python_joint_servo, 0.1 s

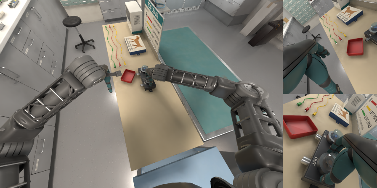R joints 70 48 -80 105 42 -71 67, 594 -189 64, 0 1 -100, 100 -9 0, 62, tips 15 8 124, 24 85 125, 6 85 125, -10 40 66. L joints 75 30 -65 109 47 -97 66, 548 62 213, 0 0 -100, -100 0 0, 96, tips 15 12 123, 21 -106 124, 4 -106 125, -13 -107 122. Torso joints 339. Camera 221 -18 624, 44 -13 -89, -29 -96 0
right.servo_j([1.220, 0.840, -1.396, 1.832, 0.737, -1.244, 1.173])
right.gripper.move(0.062)
right.move_thumb(0.015, 0.008, 0.124)
right.move_index(0.024, 0.085, 0.125)
right.move_middle(0.006, 0.085, 0.125)
right.move_ring(-0.010, 0.040, 0.066)
left.servo_j([1.312, 0.532, -1.137, 1.908, 0.825, -1.701, 1.152])
left.gripper.move(0.096)
left.move_thumb(0.015, 0.012, 0.123)
left.move_index(0.021, -0.106, 0.124)
left.move_middle(0.004, -0.106, 0.125)
left.move_ring(-0.013, -0.107, 0.122)
torso.move(0.339)

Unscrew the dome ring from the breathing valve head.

right.servo_j([1.209, 0.695, -1.375, 1.759, 0.644, -1.598, 1.603])
right.gripper.move(0.061)
